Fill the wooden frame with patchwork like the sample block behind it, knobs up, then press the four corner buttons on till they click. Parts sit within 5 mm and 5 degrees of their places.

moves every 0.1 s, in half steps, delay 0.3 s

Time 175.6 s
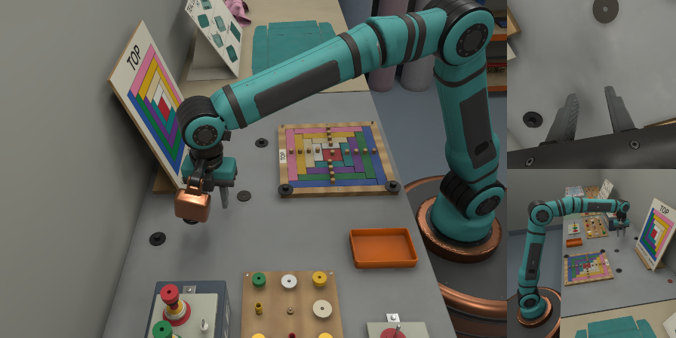C542 R461678414500600500599500488035

R363516472501490502500
R390540481
R425558490
R463550497
R486528500
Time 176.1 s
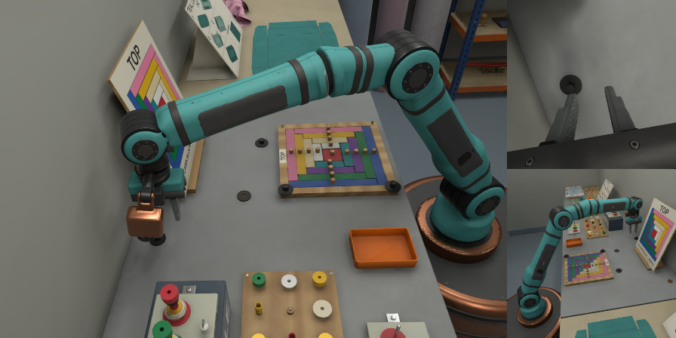C542 R434679406500600500600500505035

hold
hold
R501498502
hold
R501500502
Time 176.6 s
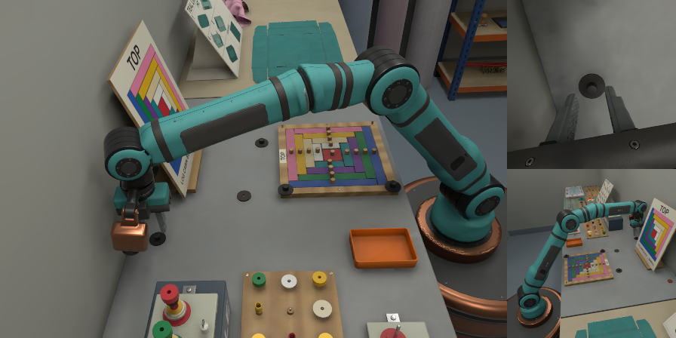C542 R427687405500600501600500506035

R502510503
R504524502
R504532502
R503532501
R503524501
R501516502
hold
